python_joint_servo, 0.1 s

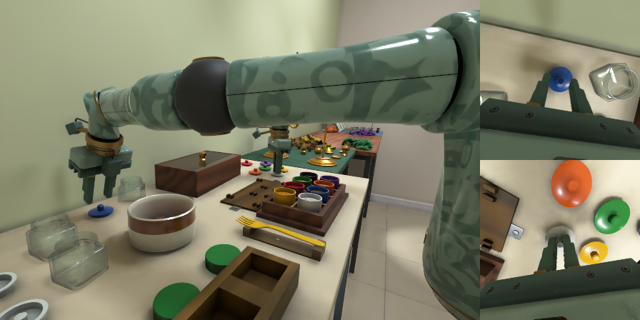R joints 94 13 -93 48 119 -100 8, 642 -139 24, 0 0 -100, 85 -53 0, 12. L joints 93 35 -85 34 103 -78 35, 710 449 50, 33 8 -94, 23 -97 0, 34. Torso joints 274. Base. Camera 104 594 265, 69 -69 -22, -70 -71 3
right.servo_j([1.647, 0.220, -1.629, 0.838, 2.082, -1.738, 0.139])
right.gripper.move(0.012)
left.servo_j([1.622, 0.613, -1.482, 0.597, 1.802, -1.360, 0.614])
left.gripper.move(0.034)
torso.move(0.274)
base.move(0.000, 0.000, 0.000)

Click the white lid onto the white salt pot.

right.servo_j([1.649, 0.217, -1.628, 0.834, 2.084, -1.741, 0.139])
right.gripper.move(0.000)
